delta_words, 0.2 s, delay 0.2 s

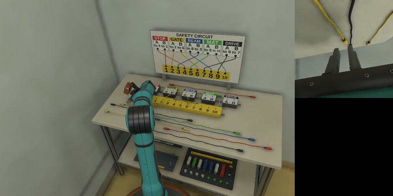R -286 1098 1246, -72 64 25, -33 0 -95, 20. Base. Camera 1150, -9 66 75, 99 14 0

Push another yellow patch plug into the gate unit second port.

R left 45 down 31 away 16 ccw 1 B500500500
